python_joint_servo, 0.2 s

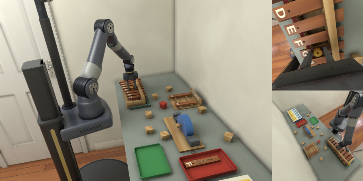R joints -36 44 92 0 44 -42, 419 259 73, 0 -1 -100, 98 -20 0, 40. Torso joints 525. Base. Camera -17 -1040 737, 30 84 -45, 92 -38 -9
arm.servo_j([-0.626, 0.773, 1.611, -0.005, 0.760, -0.739])
arm.gripper.move(0.040)
torso.move(0.525)
base.move(0.000, 0.000, 0.000)

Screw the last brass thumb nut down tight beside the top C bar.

arm.servo_j([-0.627, 0.772, 1.611, -0.006, 0.761, -0.737])
arm.gripper.move(0.019)
